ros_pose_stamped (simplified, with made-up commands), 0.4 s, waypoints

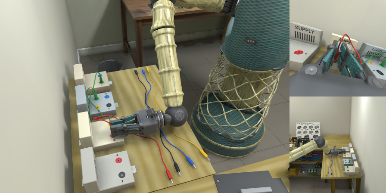R 1006 -203 72, 79 -61 1, -61 -79 -1, 11. Base. Camera 1343 184 688, -59 -44 -68, -60 80 0
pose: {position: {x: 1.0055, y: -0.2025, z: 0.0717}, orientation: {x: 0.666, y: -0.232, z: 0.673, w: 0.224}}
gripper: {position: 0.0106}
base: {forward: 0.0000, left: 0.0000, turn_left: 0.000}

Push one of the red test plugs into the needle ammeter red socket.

pose: {position: {x: 1.0062, y: -0.2034, z: 0.0530}, orientation: {x: 0.675, y: -0.235, z: 0.663, w: 0.221}}
gripper: {position: 0.0000}
